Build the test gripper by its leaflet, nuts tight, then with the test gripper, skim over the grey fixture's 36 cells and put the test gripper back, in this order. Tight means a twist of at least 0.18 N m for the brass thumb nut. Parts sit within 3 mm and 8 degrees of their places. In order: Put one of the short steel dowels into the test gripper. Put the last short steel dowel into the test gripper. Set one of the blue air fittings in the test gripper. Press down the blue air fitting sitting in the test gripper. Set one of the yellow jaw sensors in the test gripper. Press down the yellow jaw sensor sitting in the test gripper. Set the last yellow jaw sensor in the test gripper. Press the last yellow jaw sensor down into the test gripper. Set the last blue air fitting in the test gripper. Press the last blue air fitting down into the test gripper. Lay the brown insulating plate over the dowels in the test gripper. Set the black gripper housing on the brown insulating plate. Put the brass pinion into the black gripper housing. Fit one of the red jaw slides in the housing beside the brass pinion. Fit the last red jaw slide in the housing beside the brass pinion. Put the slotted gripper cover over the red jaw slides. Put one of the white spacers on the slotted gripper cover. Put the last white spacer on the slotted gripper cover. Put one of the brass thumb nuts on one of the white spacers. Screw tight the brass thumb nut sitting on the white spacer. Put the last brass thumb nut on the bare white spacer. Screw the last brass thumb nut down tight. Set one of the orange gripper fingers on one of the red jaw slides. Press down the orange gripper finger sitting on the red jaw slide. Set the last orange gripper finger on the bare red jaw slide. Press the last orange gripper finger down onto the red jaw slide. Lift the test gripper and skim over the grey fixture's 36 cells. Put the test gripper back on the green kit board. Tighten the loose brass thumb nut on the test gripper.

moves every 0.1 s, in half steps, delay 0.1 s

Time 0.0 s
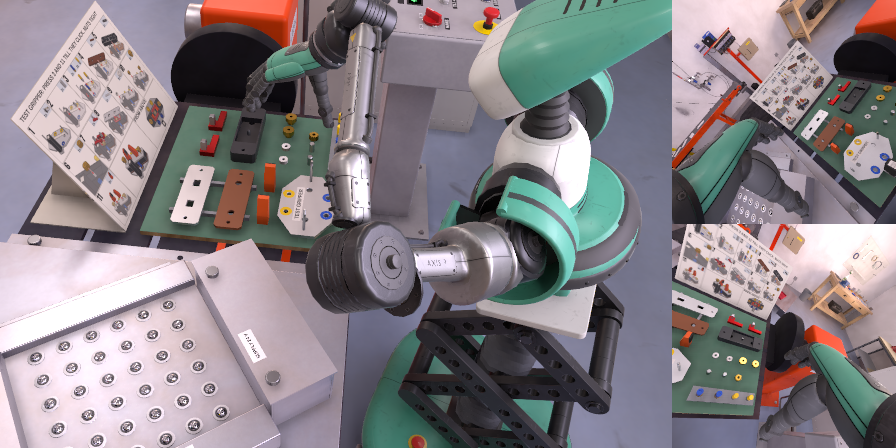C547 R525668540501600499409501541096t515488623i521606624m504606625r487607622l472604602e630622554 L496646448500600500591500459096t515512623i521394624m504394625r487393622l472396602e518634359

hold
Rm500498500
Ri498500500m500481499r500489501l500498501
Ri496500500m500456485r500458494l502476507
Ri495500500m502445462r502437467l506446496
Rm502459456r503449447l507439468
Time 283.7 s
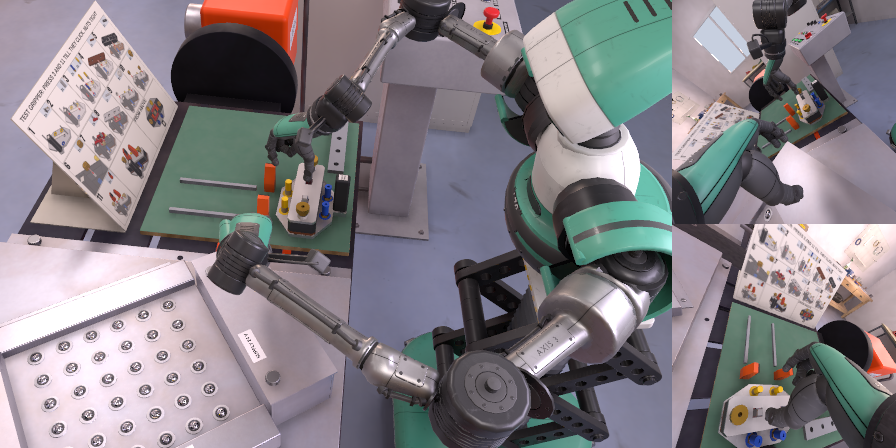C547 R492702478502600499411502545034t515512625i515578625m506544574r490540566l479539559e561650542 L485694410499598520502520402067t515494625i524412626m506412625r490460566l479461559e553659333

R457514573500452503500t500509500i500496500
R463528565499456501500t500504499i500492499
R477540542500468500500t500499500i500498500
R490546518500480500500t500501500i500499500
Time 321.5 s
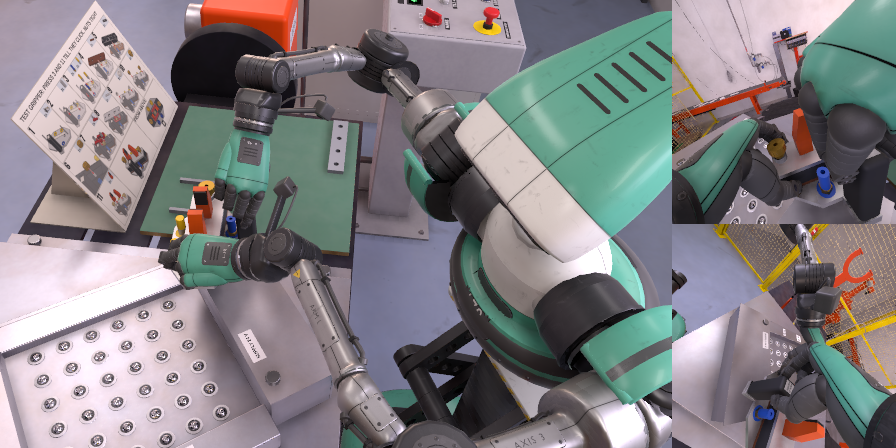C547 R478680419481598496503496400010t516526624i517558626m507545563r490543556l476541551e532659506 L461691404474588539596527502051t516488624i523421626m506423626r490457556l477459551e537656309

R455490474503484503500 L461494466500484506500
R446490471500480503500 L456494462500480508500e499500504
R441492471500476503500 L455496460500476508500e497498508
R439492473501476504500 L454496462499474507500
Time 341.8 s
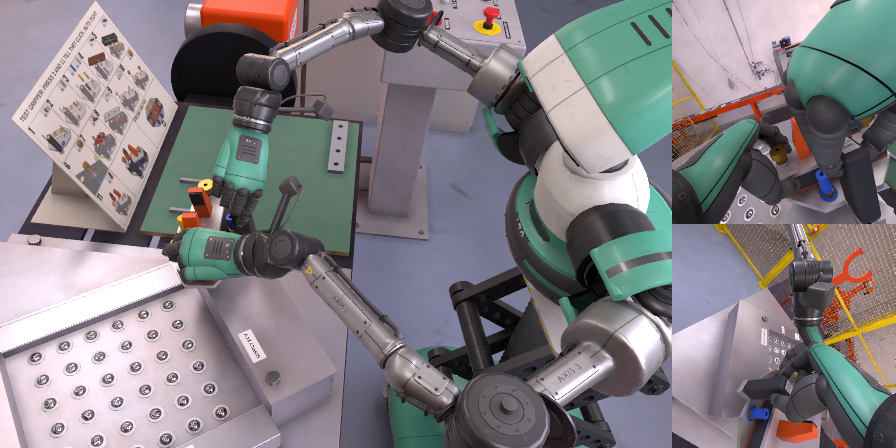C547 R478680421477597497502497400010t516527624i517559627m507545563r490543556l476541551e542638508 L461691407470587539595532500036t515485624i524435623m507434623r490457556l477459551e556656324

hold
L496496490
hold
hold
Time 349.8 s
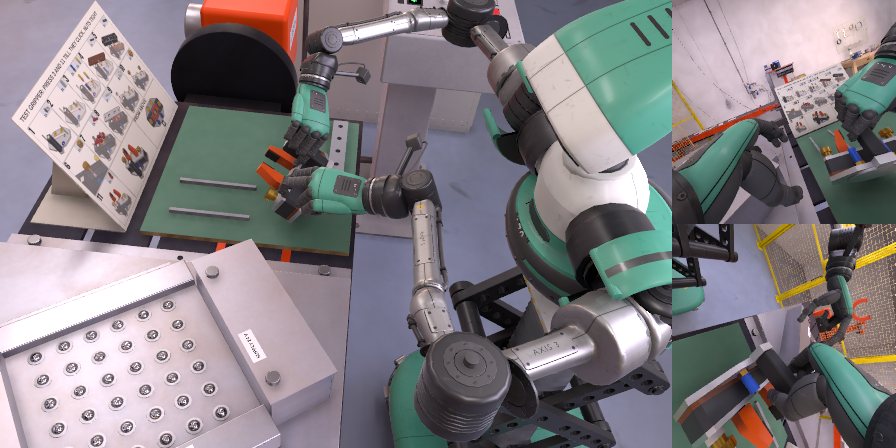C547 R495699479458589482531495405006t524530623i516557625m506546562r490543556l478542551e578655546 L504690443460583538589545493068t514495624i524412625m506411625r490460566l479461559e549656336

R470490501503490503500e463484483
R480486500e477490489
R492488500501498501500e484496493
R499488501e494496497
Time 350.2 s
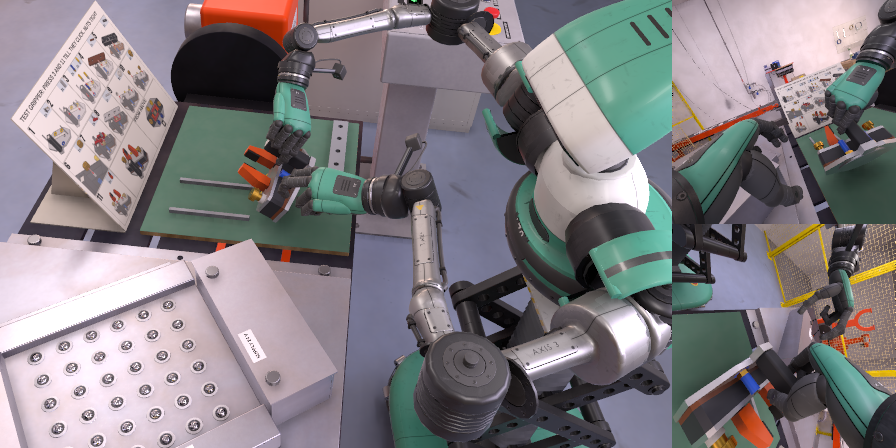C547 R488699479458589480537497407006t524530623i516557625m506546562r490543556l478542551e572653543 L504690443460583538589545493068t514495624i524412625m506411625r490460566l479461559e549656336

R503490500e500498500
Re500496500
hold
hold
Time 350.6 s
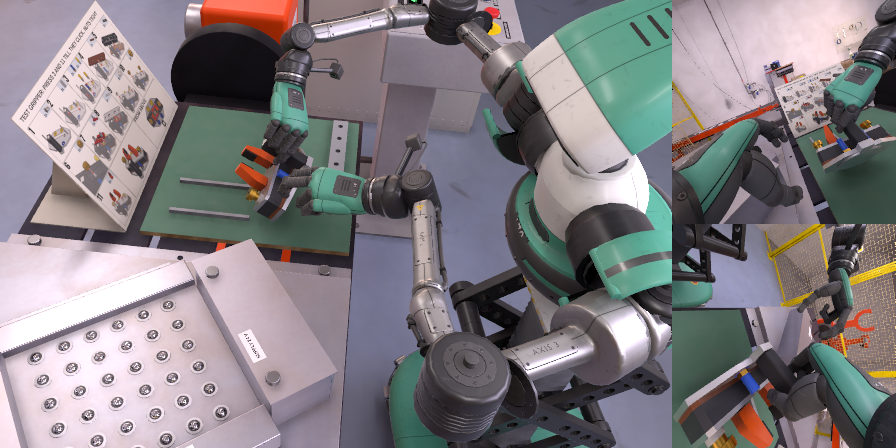C547 R488699480458588480538497407006t524530623i516557625m506545562r490543556l478542551e572653543 L504690443461583538589545493068t514495624i524412625m506411625r490460566l479461559e549656336

hold
hold
hold
R506488500
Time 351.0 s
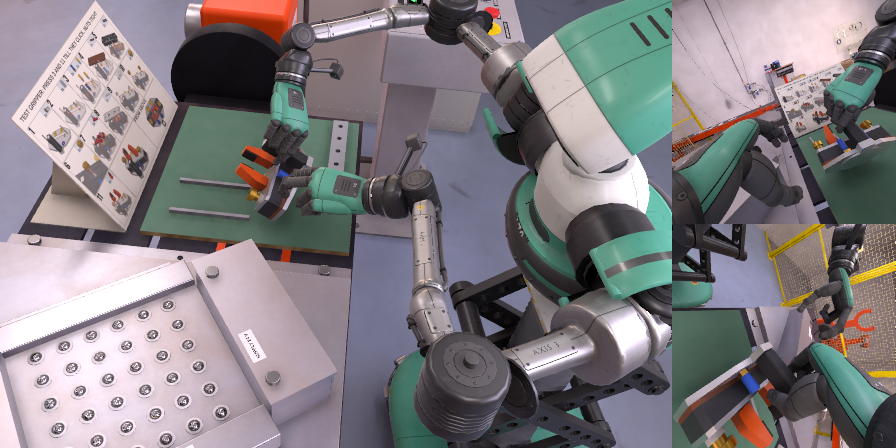C547 R488699480458588480537497407006t524530623i516557625m506546562r490543556l478542551e572653543 L504690443461583538589545493068t514495624i524412625m506411625r490460566l479461559e549656336

R506486500
hold
Rt498538481
hold
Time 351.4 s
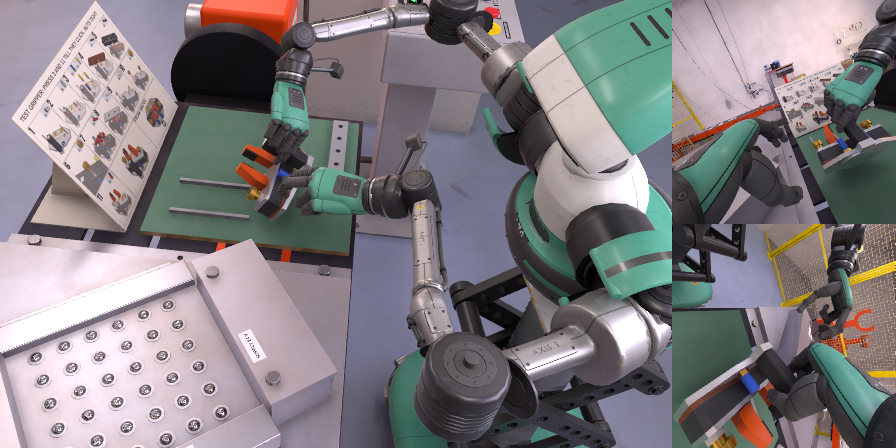C547 R488699480458588480537497407006t524530623i516557625m506546562r490543556l478542551e572653543 L504690443461583538589545493068t514495624i524412625m506411625r490460566l479461559e549656336

hold
R511492500499496501500
R517496500497494503500
R520498503496492504500
R520498503496492504500
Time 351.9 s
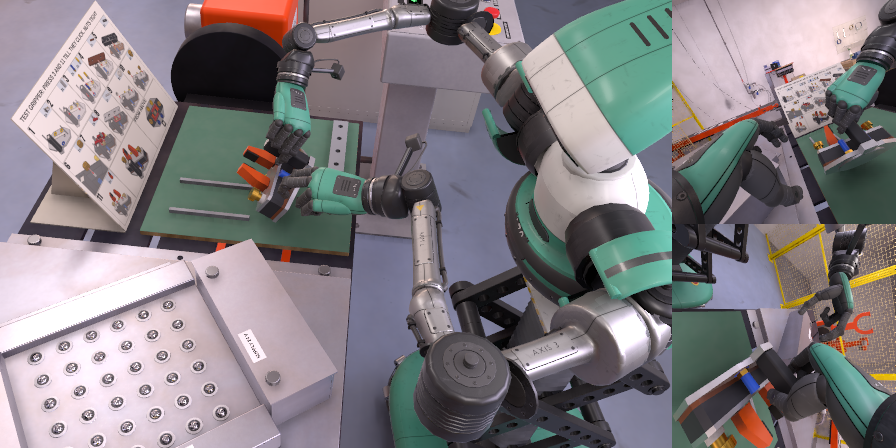C547 R489700480457587477540496409006t524530623i516557625m506546562r490543556l478542551e574654544 L504690443461583538589545493068t514495624i524412625m506411625r490460566l479461559e549656336

R518500501497492506500
R517500500497494506500
R518496499499496507500
R523494497500498511500
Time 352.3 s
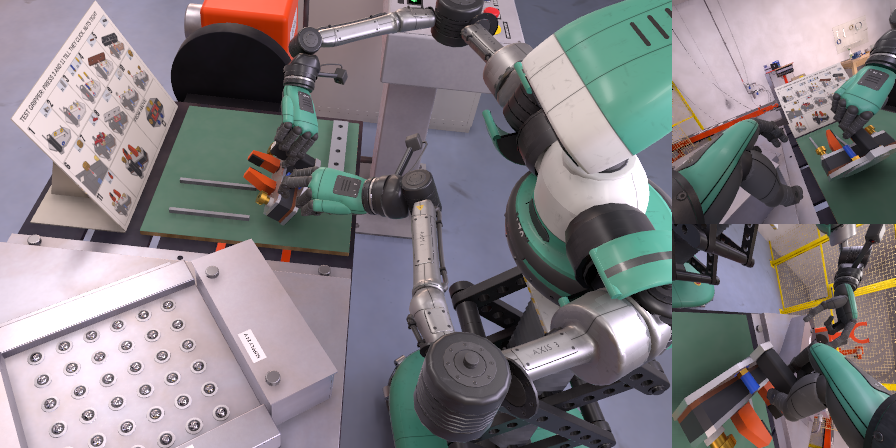C547 R492702480455585472545495411006t524530623i516557625m506545562r490543556l478542551e577656545 L504690443461583538589545493068t514495624i524412625m506411625r490460566l479461559e549656336

R528494497503500517500
R533496499503500520500
R537498497503500523500
R540502497503500525500
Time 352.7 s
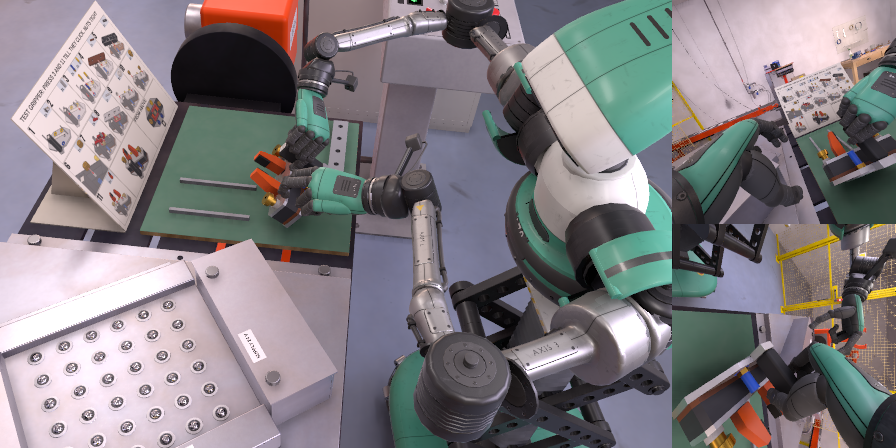C547 R497702480444578473545501411006t525530623i516557625m506545562r490543556l478542551e587658549 L505690443461583538589545493068t514495624i524412625m506411625r490460566l479461559e549656336

R542508497503498528500
R542512497503498528500
R542514497503500528500
R540518497503500528500
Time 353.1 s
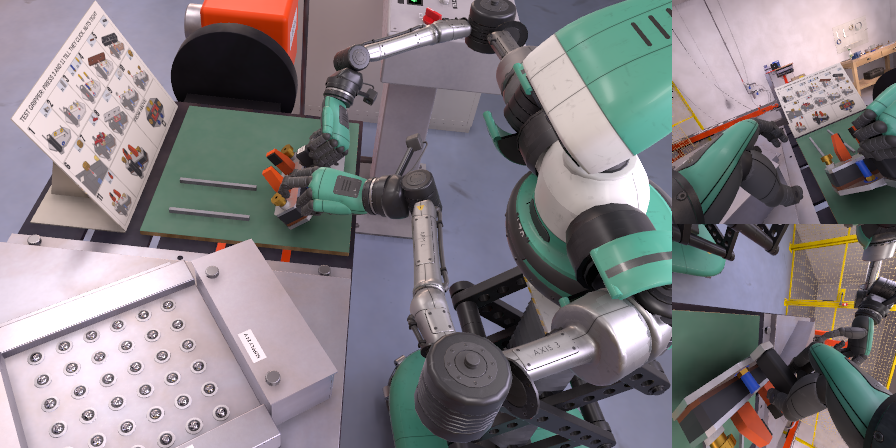C547 R504705479429565474544513411006t524530623i516557625m506546562r490543556l478542551e601663551 L505690443460583539589545493068t514495624i524412625m506411625r490460566l479461559e549656336

R537524497503498528500
R534526497503498528500e564524493
R533528499501500527500e559520492
R528528497503500525500e551516489
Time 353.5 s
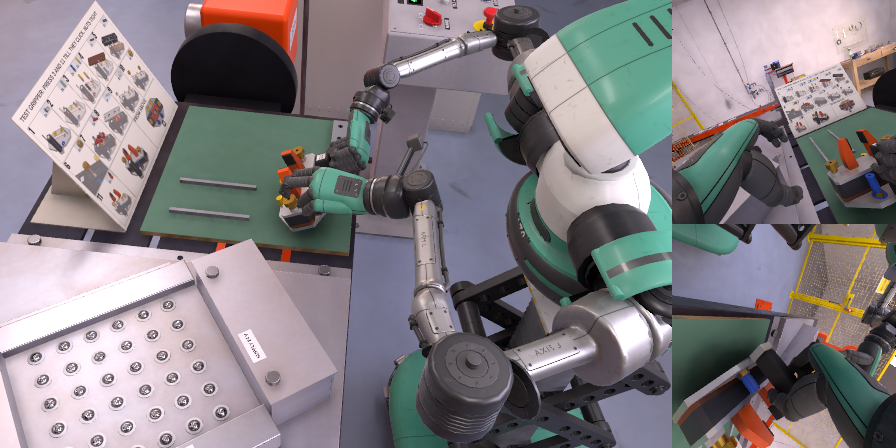C547 R512709478416547474540524412006t524530623i516557625m506546562r490543556l478542551e615667550 L505689442460583539589545493068t514495624i524412625m506411625r490460566l479461559e549656336

R527526499503500523500
R521524499501500521500
R520524497501500518500
R518522499503500517500
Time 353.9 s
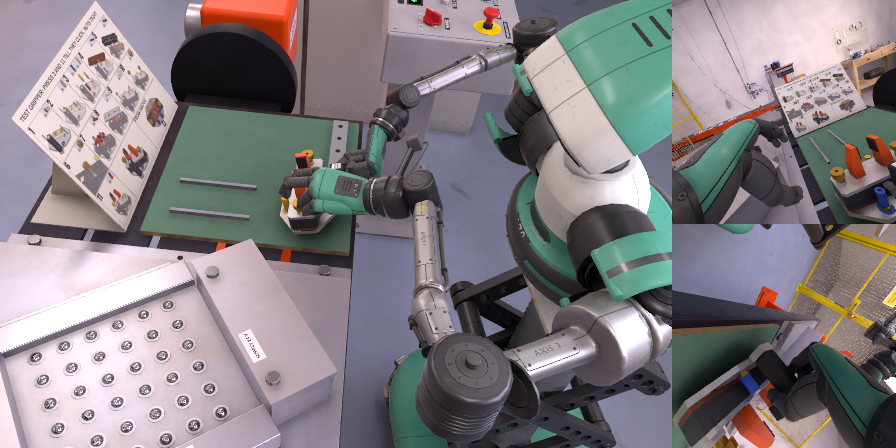C547 R517714478408530475534532412006t523530623i516557625m506546562r490543556l478542551e625671547 L505690442460583539589545493068t514495624i524412625m506411625r490460566l479461559e549656336

R514520500501498513500
R513516501500498511500t499538481i509459475
R511514500500500508500
R510512499501500504500
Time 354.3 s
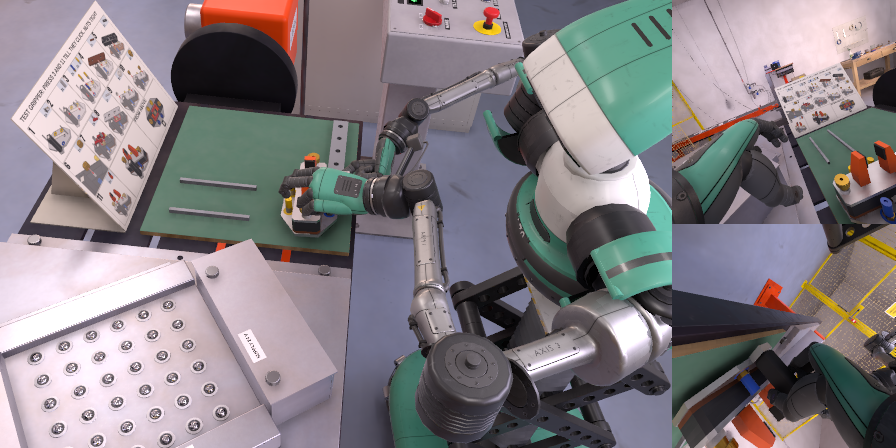C547 R520717478405519475530537412007t524530623i516557625m506546562r490543556l478542551e631676544 L505690443460583538589545493068t514495624i524412625m506411625r490460566l479461559e549656336

R507510499501500501500
R506508500e511520489
R506508500e513518490
R506510500e507508496
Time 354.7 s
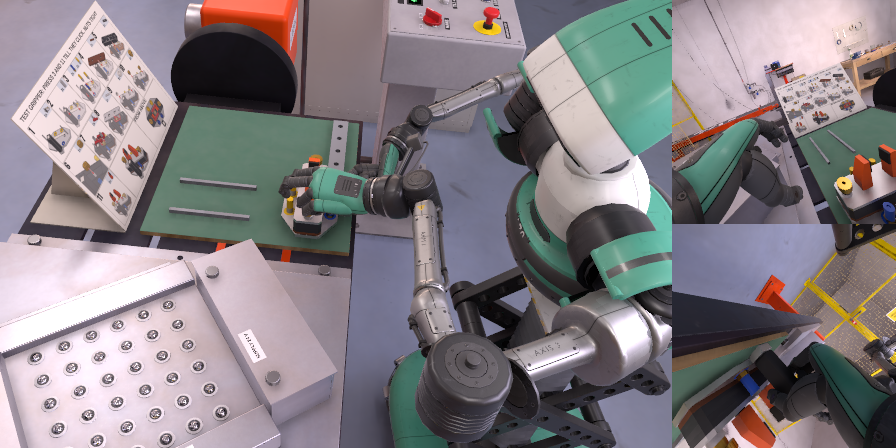C547 R521718478404515475529538412007t524530623i516557625m506546562r490543556l478542551e634680541 L505690442460583538589545493068t514495624i524412625m506411625r490460566l479461559e549656336

Re503500500
hold
Rt500538481i509460475
hold
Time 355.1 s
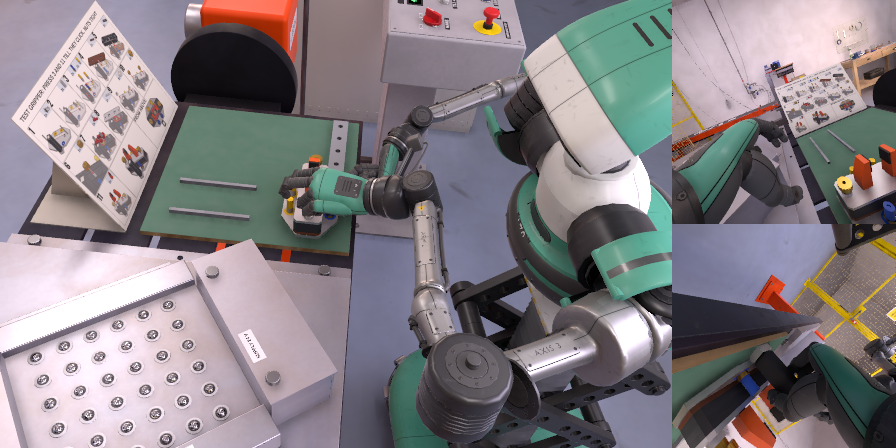C547 R521719478404516475529538412007t523529623i516556625m506546561r490543556l478542551e634681541 L505690442460583539589545494068t514495624i524412625m506411625r490460566l479461559e549656336

hold
R503506500
R499504499501500499500
R496502496
R493500496
hold
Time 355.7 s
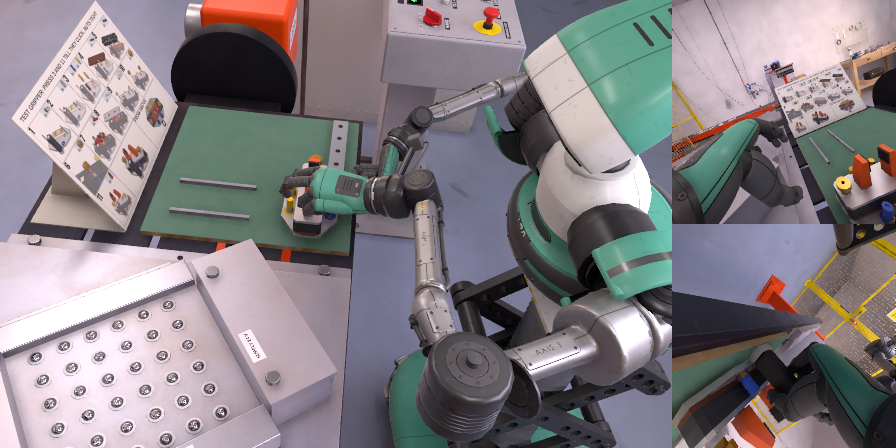C547 R520719477404515475529539412006t524529623i516556625m506546561r490543556l478542551e633680542 L505689443460583538589545493068t514495624i524412625m506411625r490460566l479461559e549656336

R493500499t500539481i509461476
hold
hold
hold
L499502510499496496500t501493500i500507500m500506500
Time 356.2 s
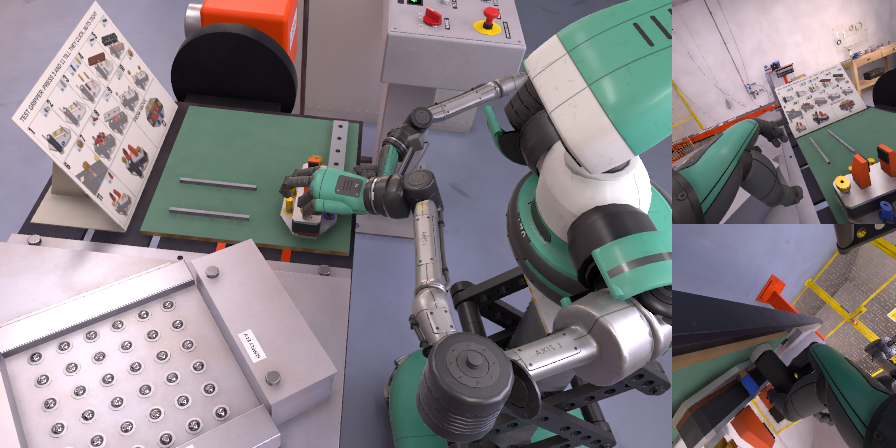C547 R520718477404515476528539412006t524530623i516556625m506546561r490543556l478542551e633680542 L505689443460583538589545493068t514495624i524412625m506411625r490460566l479461559e549656336

L497506523496492490500t501488500i500513500m500511500
L496508544489484480500t500487500i500513500m500512500
L494510557482474473500t500498500i500503500m500505500e470478609
L495514564479468467500t500490499i499505500m500505499r500500499l500500499e475478629
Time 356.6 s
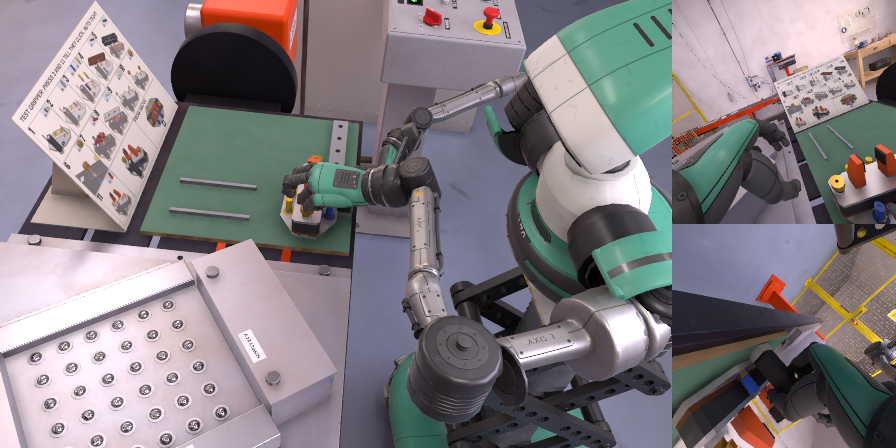C547 R520718477404515476528539412006t524530623i516556625m506546561r490543556l478542551e633680542 L505691449466589531594535500045t515483624i524424625m506422625r490460566l479461559e544654351

L495520564478464463500t500501500i500502500m500502500r499500500l500500501
L496532558478464463500t500497500i500504500m500505500r500500501
L494542548479466465500t501492499i500504500m500505499r500499500l501500500
L494548531482470470500t502474494i499512498m500512497r500500497l501500498
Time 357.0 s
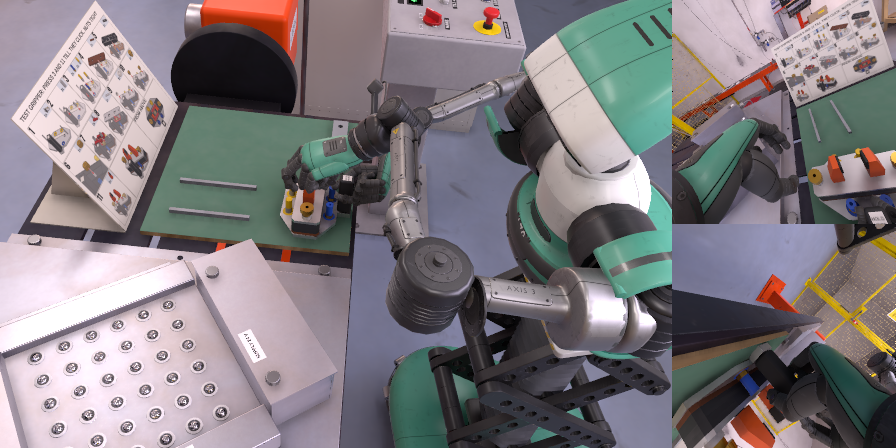C547 R520719477404515476528539412006t524530623i516556625m506546561r490543556l478542551e633680542 L504697461487599509597511521039t515481624i524427625m506427625r490460566l478461560e542654378

L494550514486478477500t500500501i500500501m500501500r500500499l501500500
L497544503493488487500t499507502i500497501m500497502r500500501l500500501
L499532499m500494502l500500501
L499516499i500498500
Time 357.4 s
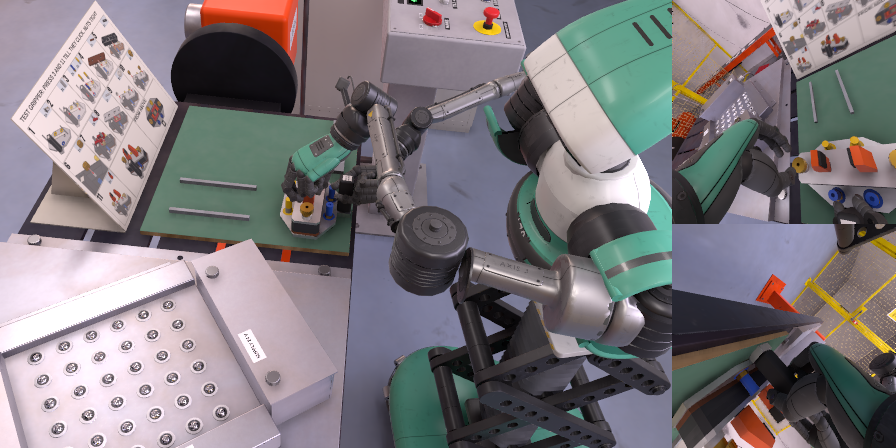C547 R520719477404515476528539412006t524530623i516556625m506546561r490543556l478542551e633680542 L505707463501600499594499534032t515476624i524429626m506429625r490460566l479461560e544659387

Lt500502500
hold
hold
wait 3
L496508499
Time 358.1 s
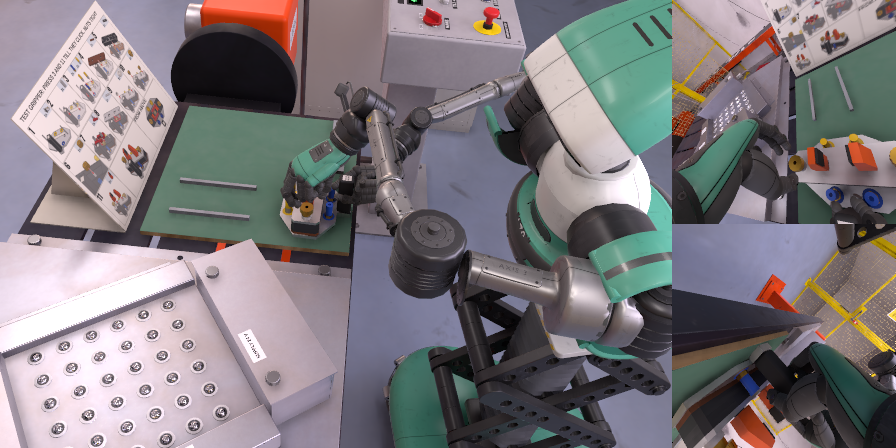C547 R520719477404515476528539412006t524530623i516556625m506546561r490543556l478542551e632680542 L504708463501600500594500534036t515479625i524428626m506428626r490460566l479461560e544659387

L493516499
L493524501e501504501
L496526501500502500500t500496500i500503500m500503500
L497522500t500494500i500506500m500505500
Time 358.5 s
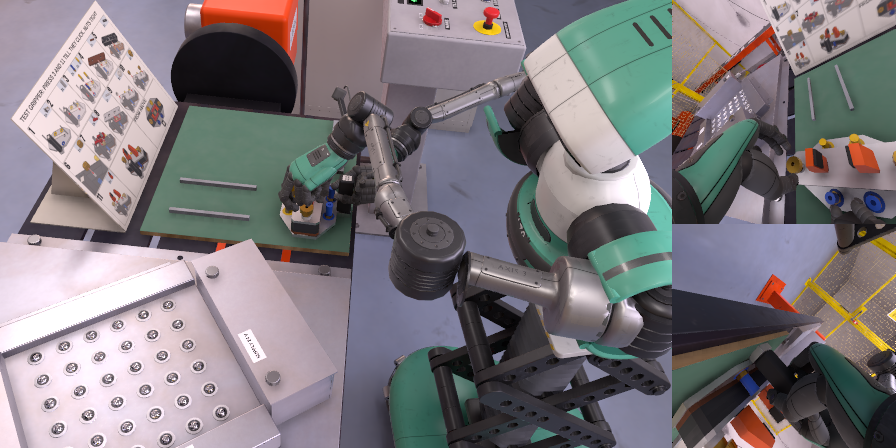C547 R520719477404515476528539412006t524530623i516556625m506546561r490543556l478542551e632680542 L503712463501600500594500533036t515479625i524428626m506428626r490460566l479461560e544660387

Rt501539480i509462476 L499516499t500494500m500505500
L500508500t500495500i500506500m500505500
Lt500500499i500506500m500505500
R499500501501500496500 Lt500501500i500506500m500505500
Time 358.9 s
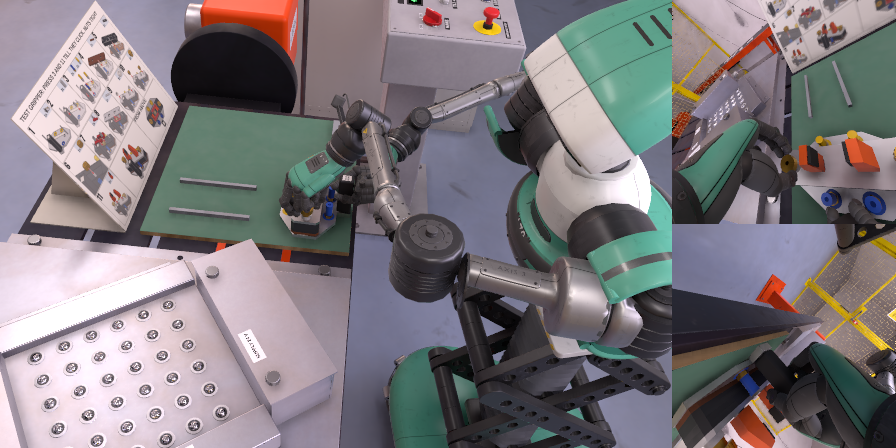C547 R520718477404515476528539412006t525530623i516556625m506546561r490543556l478542551e632680542 L503715463500600500594500533024t515473625i524435626m506434626r490460566l479461560e544661387

Li500506500m500506500
Li500506500m500506500
Li500501500m500503500
R497500500500500497500 Lt501488497i499506497m500504497r500500499l500500499
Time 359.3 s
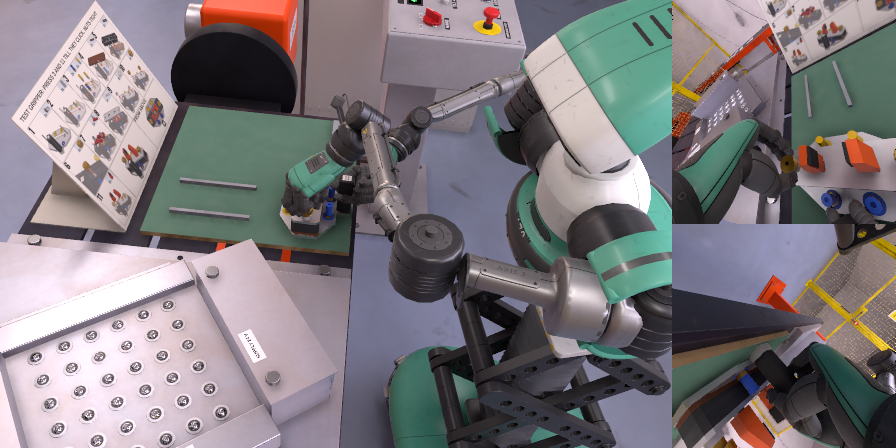C547 R520718477404516476529539413006t525530623i516556625m506546561r490543556l478542551e632680542 L503715463500600500594500533020t515475625i524440626m506439626r490460566l479461560e544661387

Lt502477493i498510496m500509495r500500497l500500497
Lt503470489i497515494m499513493l501500497
Lt502472490r500500497
L500500500500502500500i497515494m499514493r500500497l501499497
L500500500500516500500
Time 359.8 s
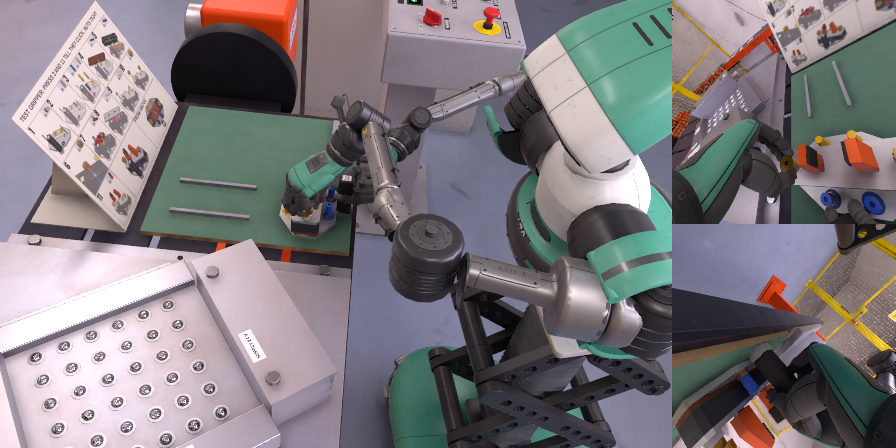C547 R520718477404516476529539413006t525530623i516556625m506546561r490543556l478542551e632680543 L503715464500600500595500532016t515471624i524441625m505440625r490460562l479461556e544661387

L501500499500534500500r500500497
L501500499500554500500m500514494r500500497l500500498e489512446
L499500499501570499500
L499498499501578499500t501473490r500499497l500500498
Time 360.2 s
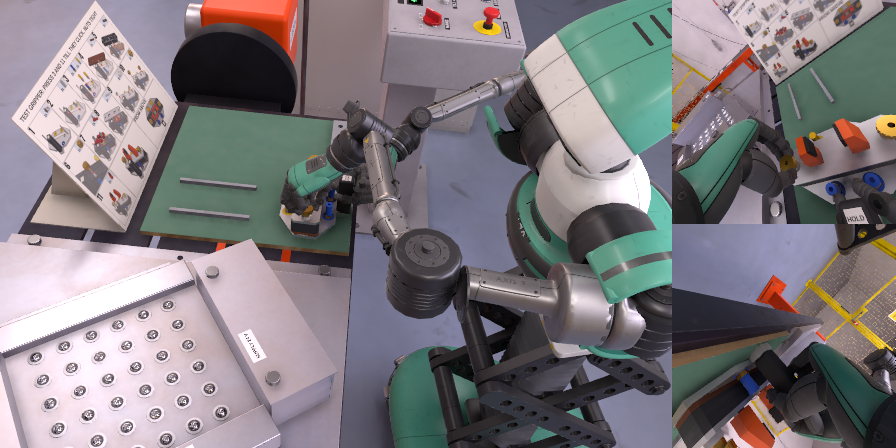C547 R520718477404516476529539413006t525530623i516556625m506546561r490543556l478542551e632680543 L503715464501600499600499496016t516472624i524441625m506440625r490460559l479460553e542663377

L501498499501576501500
L501500499501562501500
L500498500501546499500t499473490r500499499l500499499
L500498500501526499500
